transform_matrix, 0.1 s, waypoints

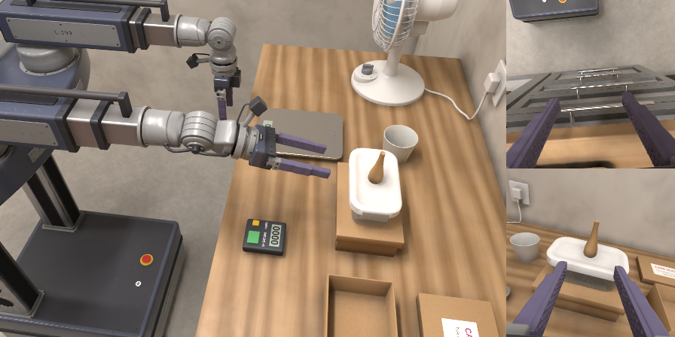R 767 -141 1078, 95 10 -28, 13 -99 9, 60. L 516 170 907, 0 0 -100, 0 100 0, 80. Camera 721 -734 1690, -10 67 -74, 99 14 0
right matrix: 0.270 0.131 0.954 0.767 0.126 -0.987 0.100 -0.141 0.954 0.093 -0.283 1.078; gripper: 0.060
left matrix: -1.000 0.000 -0.001 0.516 0.000 1.000 0.000 0.170 0.001 0.000 -1.000 0.907; gripper: 0.080

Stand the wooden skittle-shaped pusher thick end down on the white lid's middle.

right matrix: 0.264 0.131 0.956 0.758 0.126 -0.987 0.100 -0.142 0.956 0.094 -0.277 1.081
left matrix: -1.000 0.000 -0.001 0.516 0.000 1.000 0.001 0.170 0.001 0.001 -1.000 0.907
